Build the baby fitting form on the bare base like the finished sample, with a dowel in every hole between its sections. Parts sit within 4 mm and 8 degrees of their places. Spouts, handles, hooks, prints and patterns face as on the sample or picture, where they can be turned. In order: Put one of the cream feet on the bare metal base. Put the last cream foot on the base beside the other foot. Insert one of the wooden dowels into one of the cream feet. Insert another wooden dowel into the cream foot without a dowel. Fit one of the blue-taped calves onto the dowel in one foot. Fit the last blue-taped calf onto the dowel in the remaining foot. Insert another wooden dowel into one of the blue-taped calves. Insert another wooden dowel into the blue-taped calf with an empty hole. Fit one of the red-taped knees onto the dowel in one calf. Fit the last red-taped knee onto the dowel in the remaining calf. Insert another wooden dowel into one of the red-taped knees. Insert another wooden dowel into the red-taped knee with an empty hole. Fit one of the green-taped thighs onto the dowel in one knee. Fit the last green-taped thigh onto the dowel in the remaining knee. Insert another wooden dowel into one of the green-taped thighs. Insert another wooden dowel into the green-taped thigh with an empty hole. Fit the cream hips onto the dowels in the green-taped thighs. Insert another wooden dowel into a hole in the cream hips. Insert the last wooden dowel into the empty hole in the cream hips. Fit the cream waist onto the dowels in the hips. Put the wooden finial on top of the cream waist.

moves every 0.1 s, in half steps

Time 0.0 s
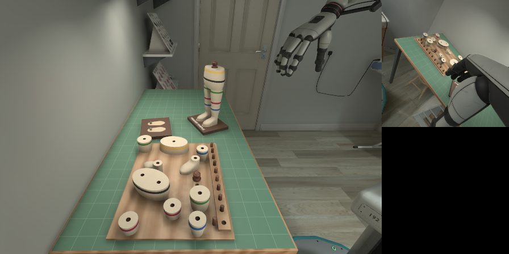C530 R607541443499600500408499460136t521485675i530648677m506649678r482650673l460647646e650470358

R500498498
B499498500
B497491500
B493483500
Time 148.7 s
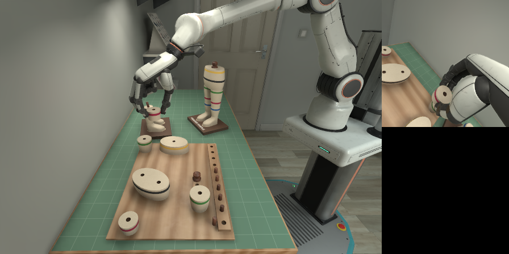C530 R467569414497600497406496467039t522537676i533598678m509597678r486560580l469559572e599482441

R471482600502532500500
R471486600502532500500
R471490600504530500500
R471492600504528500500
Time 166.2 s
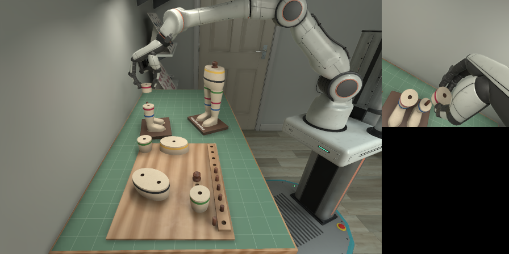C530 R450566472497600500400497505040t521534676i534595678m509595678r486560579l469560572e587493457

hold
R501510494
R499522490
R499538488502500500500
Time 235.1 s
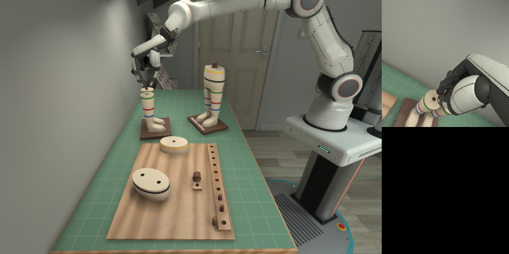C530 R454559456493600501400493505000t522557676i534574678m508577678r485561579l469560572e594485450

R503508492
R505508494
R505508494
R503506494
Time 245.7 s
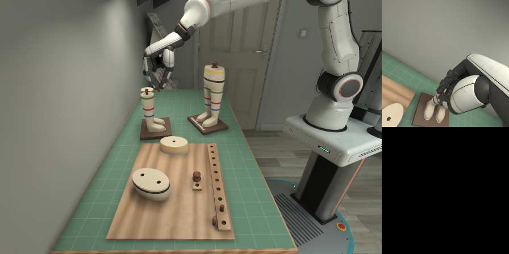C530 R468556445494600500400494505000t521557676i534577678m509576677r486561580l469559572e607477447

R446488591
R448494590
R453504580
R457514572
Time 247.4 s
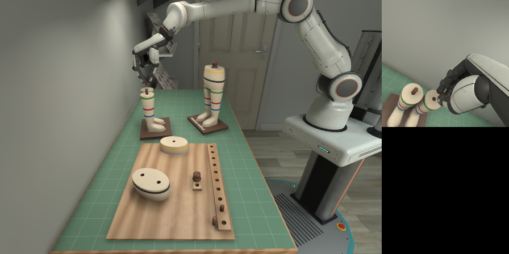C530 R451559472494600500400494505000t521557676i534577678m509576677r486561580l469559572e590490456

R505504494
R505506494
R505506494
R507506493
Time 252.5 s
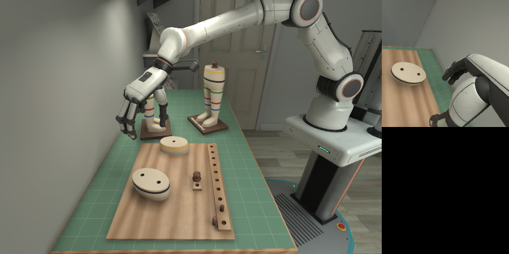C530 R464581397497600498427496432096t521507677i534625678m509625678r486557594l470555584e586493437

R519546401498466498500
R517544403498468498500
R516542409498474500500
R516538417498480500500
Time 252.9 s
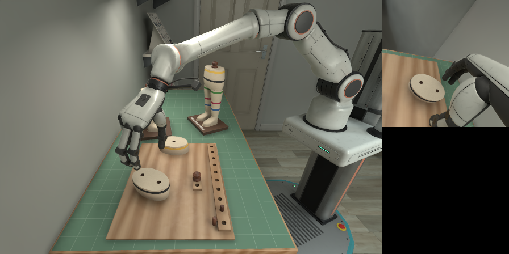C530 R467591375498600498445498416096t521507677i534625678m509625678r486557594l470555584e580502429

R512528437498486500500
R508518459498492500500
R504506482498496502500
R502502496
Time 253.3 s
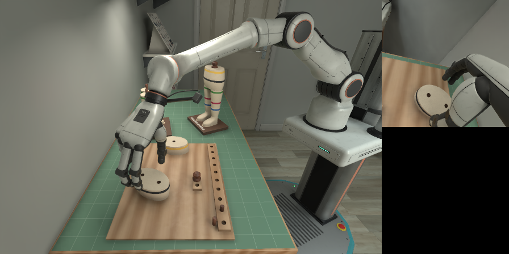C530 R469596365499600498452498412096t521507677i534625678m509625678r486557594l470555584e578507425

hold
hold
hold
hold
R502498504
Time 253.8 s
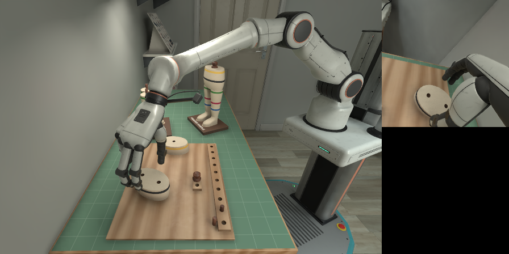C530 R469596365498600497452497412096t521507677i534625678m509625678r486557594l470555584e578507425

hold
hold
R500498502
hold
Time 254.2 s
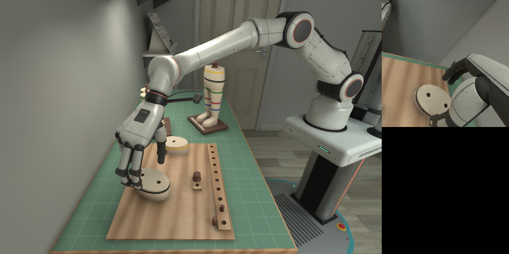C530 R469596365498600497452497412096t521507677i534625678m509625678r486557594l470555584e578507425

R502500502
R504508504
R502518504
R502532504
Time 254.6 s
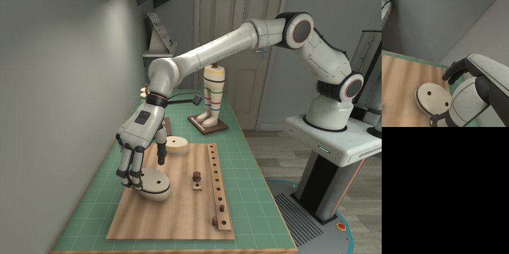C530 R469598366498600497452497412096t521507677i534625678m509625678r486557594l470555584e577507425

R502542504
R502538504
R502526502
R502512500
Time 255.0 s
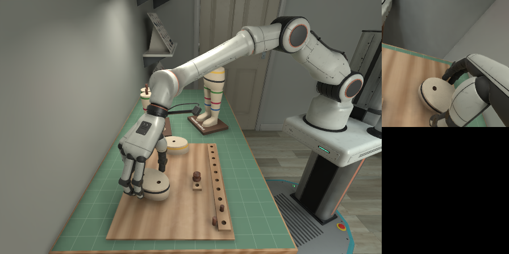C530 R469607366498600497452497412096t521507677i534625678m509625678r486557594l470555584e576510425

hold
hold
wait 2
Rt500503500i500496500m500497500
Rt500505500i500494500m500495500
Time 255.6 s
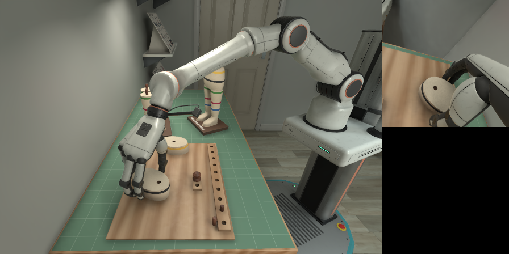C530 R469607366498600497452497412093t521509677i534623678m509624678r486557594l470555584e576510425

Rt500505500i500494500m500495500
Rt500504500i500494500m500495500
Rt500504500i500495500m500495500
Rt500504500i500495500m500495500
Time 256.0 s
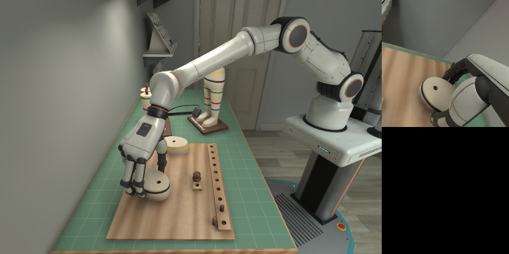C530 R469607366498600497452497412081t521514677i534616678m509617678r486557594l470555584e576510425

Rt500504500i500495500m500495500
Rt500499500i499500500m500495500
Rt500499500i499500500m501500500
R502494502t500509500i500496500m500497500r500501498l500500499
R502482502t501519499i500491500m500494499r500500496l501500496
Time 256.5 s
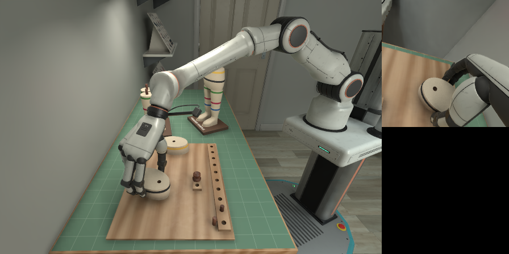C530 R469607366498600497452497412079t521514677i533614678m509614678r486557594l470555584e576510425

R501466506t501525497i499489499m499490498r500500496
R498442518500502500500i499489499r500500496l501501496
R495422532t502523497i499486498m500487497r500500496l501501496
R494416548500506500500r500500496
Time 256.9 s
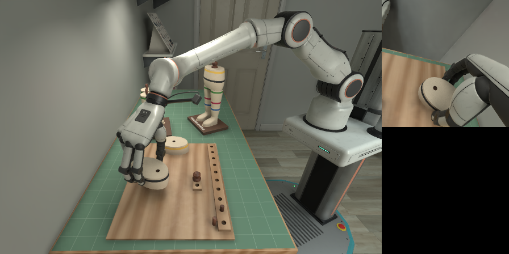C530 R468596370498600497451497413075t521517677i534614678m509614678r486557588l470556579e578505427

R490416561500510498500r500501496l500501497
R490420571500512498500t501524497i499487499m500489498r500501496l500501497
R487426575500514498500
R487430579500518500500r499501496l500501497
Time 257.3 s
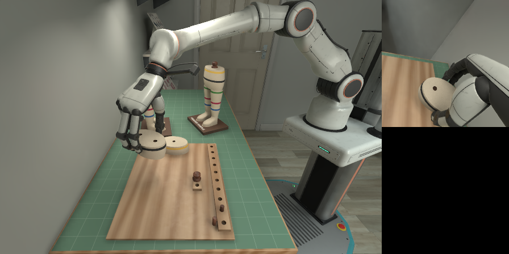C530 R465579384498600497443497418075t521517677i534613678m509613678r486558584l470557575e582499434

R487434581500522500500
R489438581500524500500
R486442585502528500500r500502498l500501499
R486444587502530498500
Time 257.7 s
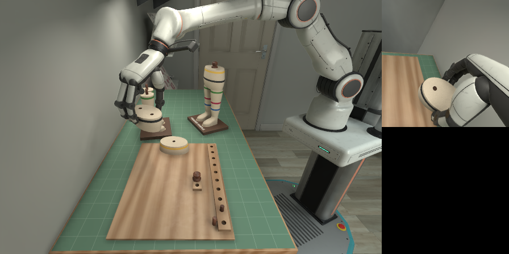C530 R462565403497600497429496430075t521517677i534613678m509613678r486559581l469559573e587492440

R486448589502532500500
R486450591502532500500t502524498r499502499
R486452593502530500500
R484456593502530500500
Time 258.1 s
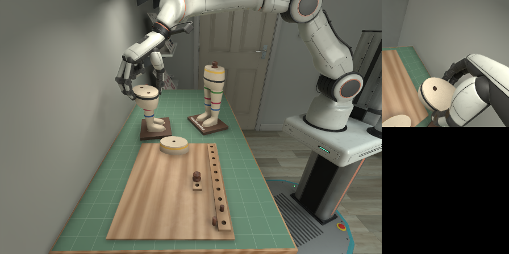C530 R459555423498600498414497449075t521517677i534613678m509613678r485561579l469559573e590489445

R486462593500530500500
R483466595502526500500
R483468599502522500500
R485474597502520500500
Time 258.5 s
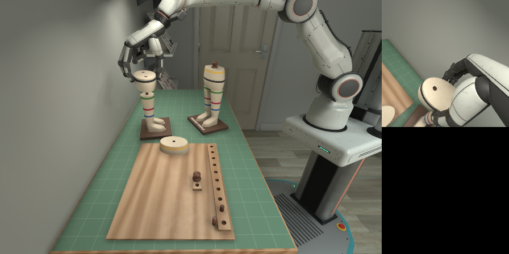C530 R455547444498600498405497468075t521517677i534613678m509613678r485561579l469559573e589490451

R485480597502518500500
R486486593502514502500
R486494583502510500500
R490496563502506500500
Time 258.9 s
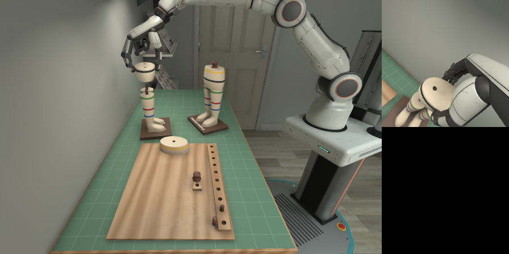C530 R452544465497600499402497479075t521517677i534613678m509613678r485561579l469559573e585495458

R494500540
R500498518
hold
hold
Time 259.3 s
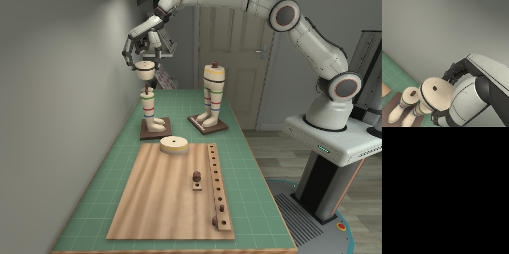C530 R451544470497600499402497479075t521517677i534613678m509613678r485561579l469559573e584497460

hold
Rt503524497
hold
R504496496
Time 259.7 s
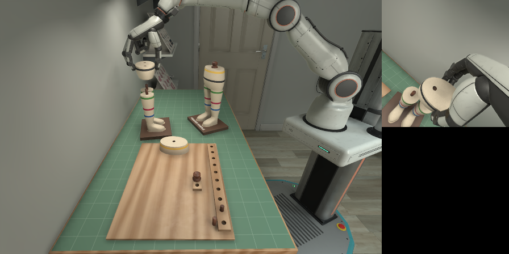C530 R451545470497600499402497479075t522517677i534613678m509613678r485561579l469559573e584497460

hold
hold
hold
R503502488
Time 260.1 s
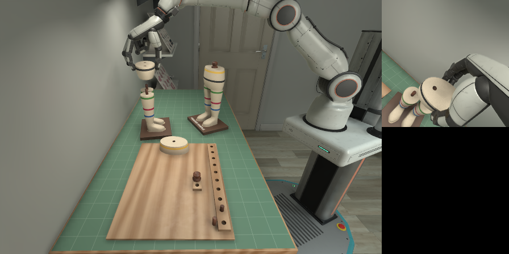C530 R451545470497600500402497479075t522517677i534613678m509613678r485561579l469559573e584496460

R506508476
R509518467
R507526465
R506530476
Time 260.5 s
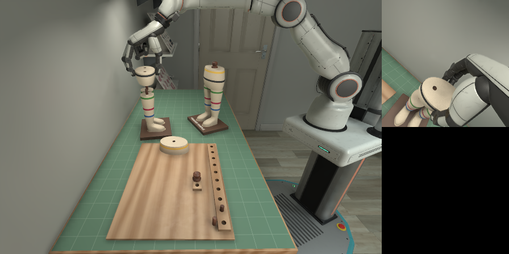C530 R452550463497600500402497479075t523517677i534613678m509613678r485561579l469559573e586494457

R505526490
R502512498
R502502498
hold
hold
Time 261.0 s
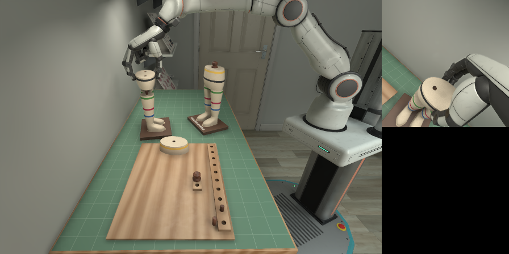C530 R452553463497600500402497479075t523517677i534613678m509613678r485561579l469559573e587493456

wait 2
R502500500
R502504500t500524497
R504506498
R504506498
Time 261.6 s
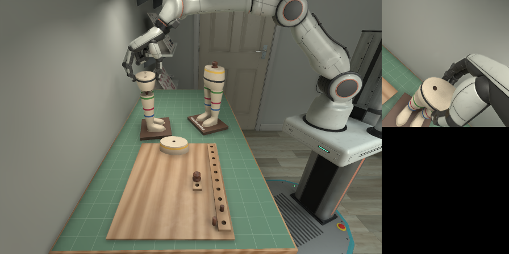C530 R452554463497600500402497479075t522517677i534613678m509613678r485561579l469559573e587493456

R502504498
R502504500
hold
R504500500
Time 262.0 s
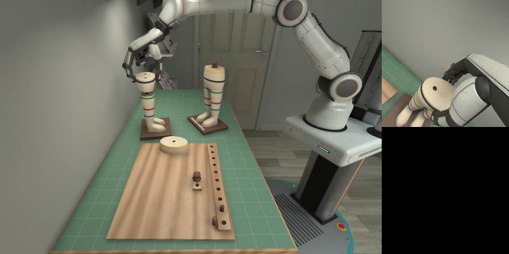C530 R452555463497600499402497479075t521517677i534613678m509613678r485561579l469559573e587493456

hold
hold
R502500500500502500500
R502506500
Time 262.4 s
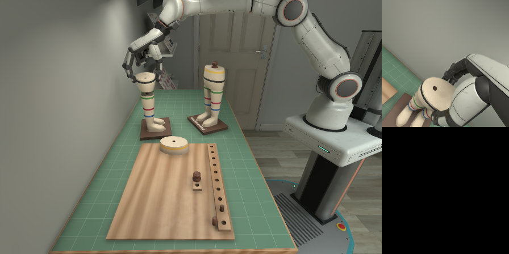C530 R452555463497600499402497480075t521517677i534613678m509613678r485561579l469559573e587493456

R504510500500502500500
R504510500500502500500
R504508500500502500500
R504510500500504500500
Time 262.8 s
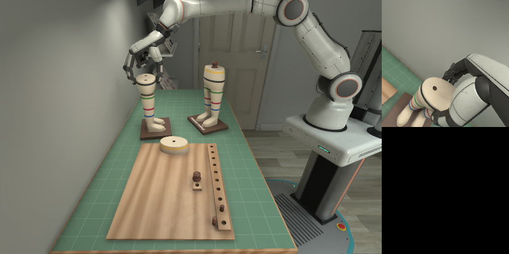C530 R452557463497600499402497482075t521517677i534613678m509613678r485561579l469559573e587492456

R504512500
R504516498t503524497
R504520498
R504524498
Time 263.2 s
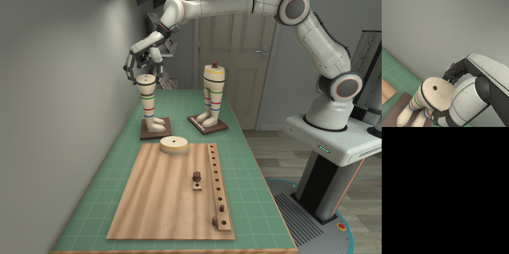C530 R452558463496600499402496483075t522517676i534613678m509613678r485561579l469559573e588492456

R502498500500500500500
R500496500t501524498
hold
hold
hold
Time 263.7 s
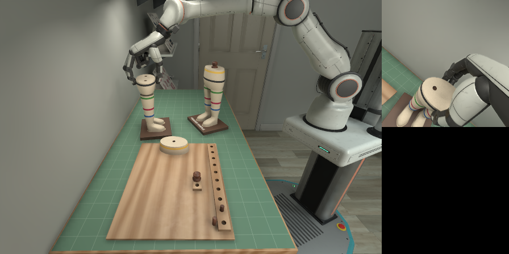C530 R452558463497600499402497483075t522517677i534613678m509613678r485561579l469559573e588492456

hold
Rt501523497i499488499
Rt500511499i499494499m500495499
Rt500499500i500501500m500500501
Rm500501500
R502496500t500499500i500502500m500502500
R502494500t500499500i500502500m500502499
R504490500t500497500i500503500m500503500
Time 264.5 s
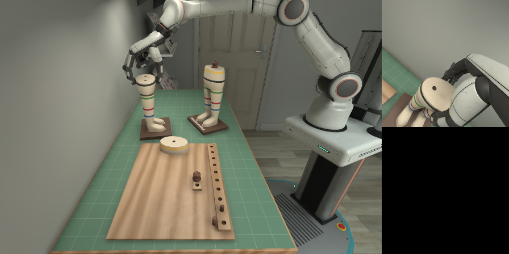C530 R451557463497600499402497483081t522514677i534616678m509616678r485561579l469559573e588492456

R504486500t500492500i500509500m500509500r500499502l500500503
R502478498t500493500i500509500m500509500r500497509l501497507
R502464498500500498500t499496500r500498506l501498505
R504454498r501496506l501498507
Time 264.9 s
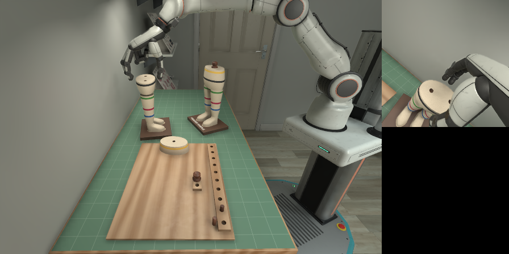C530 R452552463497600499402497483097t522507677i534625678m509625678r486558586l469557578e587492456

R504456500r501497505l501499506
R504468500l501498504
R502484500r500500503l501500502
R502494498r499501502l500500501
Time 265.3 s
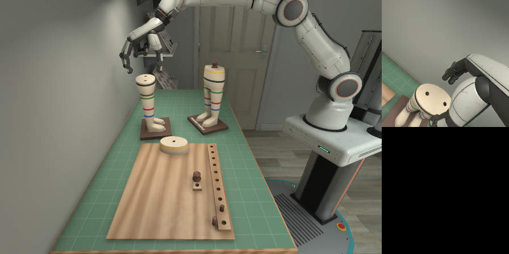C530 R452546463497600499402497483097t521507677i534625678m509625678r486556591l470556584e587493456

hold
Rr500501502l500500501
Rt500502500i500498500m500497500
Rt500508500i500492500m500492500r500501501
Rt500511500i500488500m500488500
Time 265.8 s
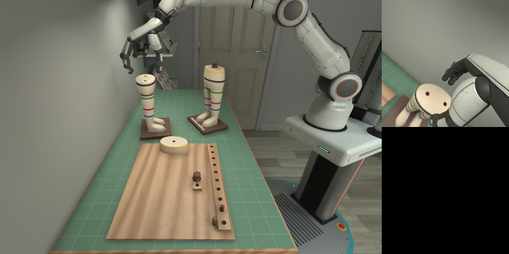C530 R452546463498600499402497483087t521512677i534620678m509620678r486557594l469556585e587493456

Rt500511500i500488500m500488500
Rt500510500i500488500m500488500
Rt500510500i500488500m500488500
Rt500509500i500487500m500488500
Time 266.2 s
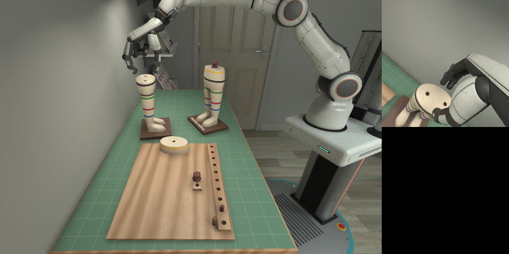C530 R452546463498600499402497483058t521525677i534604678m509604678r486557594l469556585e587493456

Rt500510500i500487500m500488500
Rt500510500i500487500m500488500
Rt500511500i500494500m500495500
R502498500t500511500i500495500m500495500
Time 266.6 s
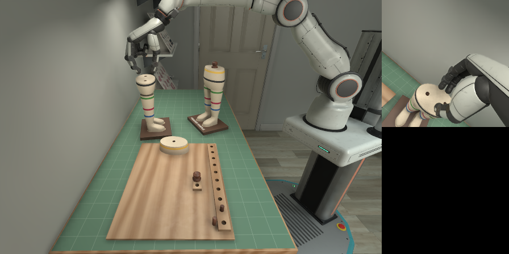C530 R452546463498600499402497483034t521537677i534591678m509592678r486557594l469556585e587493456

Rt500502499i499497499
Rt501508497i499493498m499493498r500500497l501500497
Rt500503500i500499500m500499500r500500501l501500500
Rt500507499i500498500m500498499r500500499l501500499
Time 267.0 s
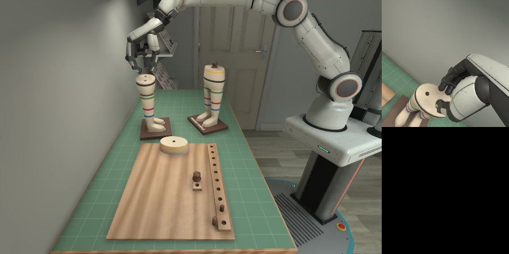C530 R452546463498600499402497483022t522544676i534587677m509588677r486557593l470556584e587493456

Rt501512498i499495499m500496499r500501497l500501497
Rt499499501i500502501m500501501r500500501l500500501
Ri500504501
R504500498t499493502i501505501l500500502
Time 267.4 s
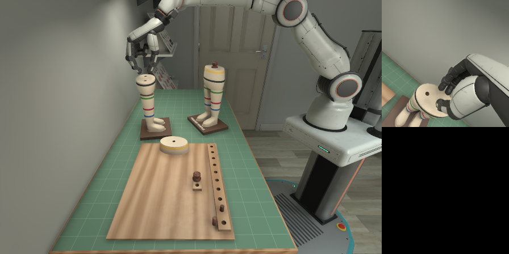C530 R452546463498600499402497483022t521545677i533589678m509589678r486557594l470556585e587493456

Rl500500501
hold
R502498500
hold
R502500498
R502500498
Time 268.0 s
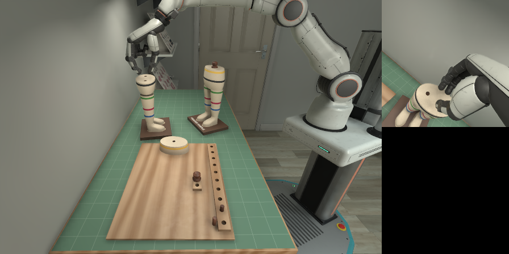C530 R452547463498600499402497483024t521544677i534589678m509589678r486557594l470556585e587493456

R502500498
R504500498
R504500498500500498500
R502500498
